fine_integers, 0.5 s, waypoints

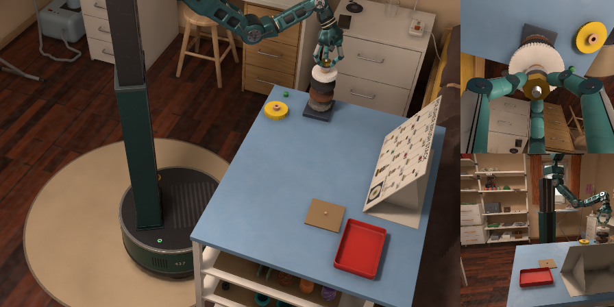R 635 12 250, -1 0 -100, -73 68 1, 30, tips 0 -24 151, 20 12 151, -20 11 151. Base. Camera 2 -1736 1545, 10 70 -70, 99 -14 1
63534,1236,25001,12515,-28717,-38,3003,0,-2411,15128,2017,1164,15149,-1953,1128,15088,0,0,0

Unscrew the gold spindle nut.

63705,1174,25125,20018,-24229,65,1518,0,-821,14370,12,-138,14048,-140,35,14050,8,0,-2
